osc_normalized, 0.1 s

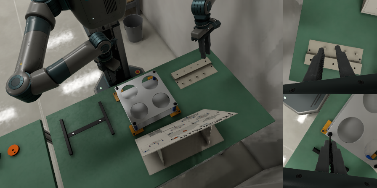R 426 -105 186, 1 -1 -100, 89 46 0, 4. L 529 389 200, 32 10 -94, 31 -95 0, 29. Base. Camera 1015 -159 1013, -46 15 -87, 44 90 -7

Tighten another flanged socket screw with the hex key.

[0.043, 0.000, 0.025, -0.006, 0.012, 0.097, 1.00, 0.000, 0.000, 0.000, 0.000, 0.000, 0.000, 0.55, 0.000, 0.000, 0.000]
